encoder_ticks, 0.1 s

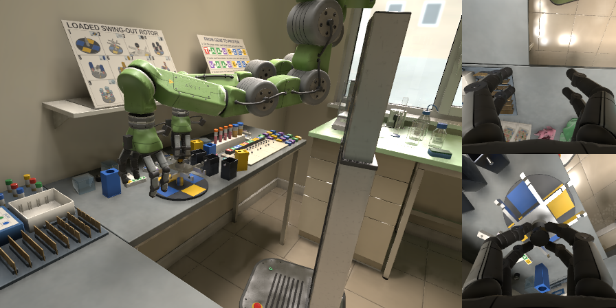R joints -45 37 31 20 34 -107 -51, 490 209 136, -1 0 -100, -64 77 1, 20, tips 18 -18 146, 18 18 145, -18 17 145, -18 -18 145. L joints 46 -3 71 36 47 -130 -13, 404 540 185, 0 0 -100, -97 24 0, 87, tips 18 52 147, 18 -51 146, -18 -51 147, -18 51 147. Torso joints 813. Base. Camera -13 1083 527, 31 -88 -35, -93 -35 7
1541,2469,2400,2276,2437,835,1464,20,18,-18,146,18,18,145,-18,17,145,-18,-18,145,2577,2019,2851,2453,2580,571,1896,87,18,52,147,18,-51,146,-18,-51,147,-18,51,147,813,0,0,2048

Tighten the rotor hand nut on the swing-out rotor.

1539,2475,2373,2307,2445,818,1196,21,18,-21,147,18,22,147,-18,22,147,-18,-22,147,2577,2018,2851,2453,2580,571,1896,88,18,52,147,18,-51,146,-18,-52,147,-18,51,147,813,0,0,2048
